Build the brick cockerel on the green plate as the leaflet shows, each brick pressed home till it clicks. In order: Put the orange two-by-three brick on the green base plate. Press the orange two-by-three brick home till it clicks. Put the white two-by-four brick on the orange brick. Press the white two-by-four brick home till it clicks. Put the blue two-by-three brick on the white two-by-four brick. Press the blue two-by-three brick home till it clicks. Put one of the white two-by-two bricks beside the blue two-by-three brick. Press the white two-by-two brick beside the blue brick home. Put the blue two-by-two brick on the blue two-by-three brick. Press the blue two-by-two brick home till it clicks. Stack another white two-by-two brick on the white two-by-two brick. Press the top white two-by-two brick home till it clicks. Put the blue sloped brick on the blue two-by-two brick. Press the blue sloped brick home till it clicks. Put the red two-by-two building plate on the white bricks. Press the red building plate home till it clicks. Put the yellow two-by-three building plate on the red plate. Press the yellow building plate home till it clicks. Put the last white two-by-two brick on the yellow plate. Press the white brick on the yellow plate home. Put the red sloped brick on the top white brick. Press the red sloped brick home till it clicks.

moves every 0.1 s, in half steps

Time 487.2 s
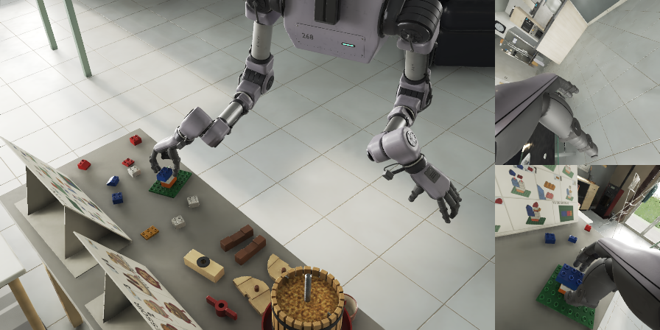C540 R418779582490598481407498537050t515514624i523580625m505579626r489541562l473538556e495734648 L616767521515598512426503568096t515512623i526395624m505394625r484394622l460398603e617729609

Rr500499504l500499504
hold
R498496499502500501500
R498480499505500499500
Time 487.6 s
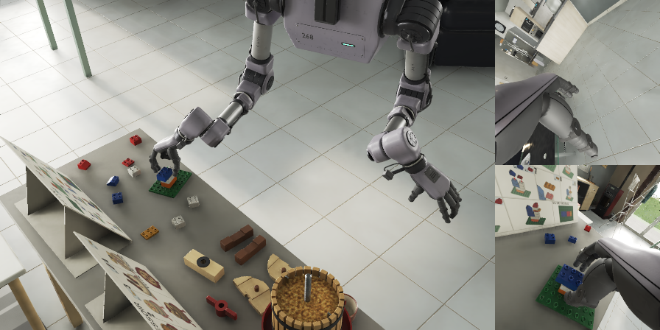C540 R418778582490598482407497537051t515514624i523580625m505579626r489540565l473538559e495734648 L616767521515598512426503568096t515512623i526395624m505394625r484394622l460398603e617729609

R493466500512502496500
R479466504519502493500
R465478507523502493500
R463494510520502494500
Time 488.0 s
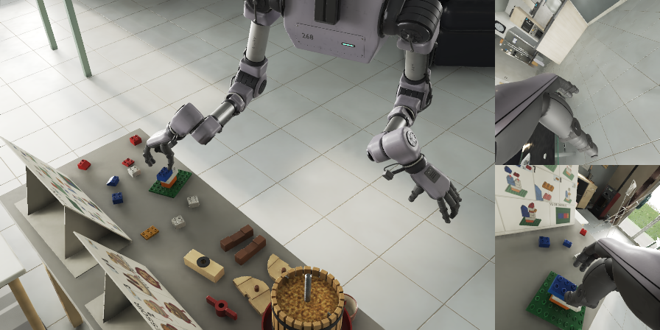C540 R413772583494600495407497538051t515514624i523580625m505579626r489540565l473538559e489735643 L616767521515598512426503568096t515512623i526395624m505394625r484394622l460398603e617729609

R470508510515502495500
R486514508
R498516503
R503518502502500501500
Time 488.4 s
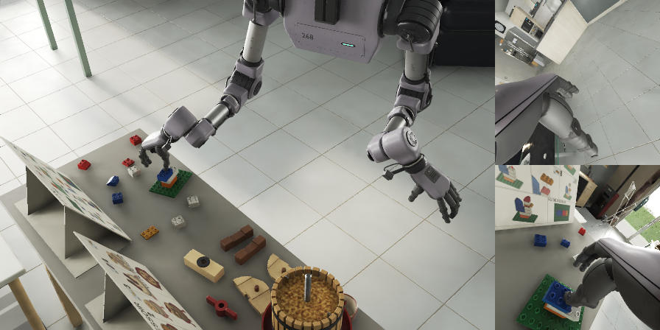C540 R411775585496600499408496538051t515513624i523580625m505579626r489540565l473538559e485734641 L616767521515598512426503568096t515512623i526395624m505394625r484394622l460398603e617729609

R506520501503502502500
R508526502t500502500
R511532505503500502500
R512536507
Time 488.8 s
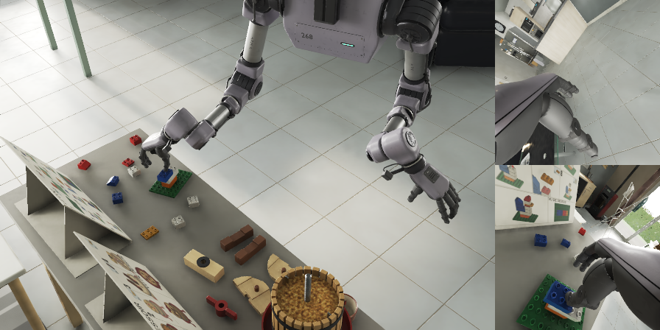C540 R410775584495600500408495538050t513514623i523580625m505579626r489540565l473538559e486734640 L615767521515598512426503568096t515512623i526395624m505394625r484394622l460398603e617728609

R514538508503502502500t502501501
hold
R511538509505502503500t503500502
R511538509
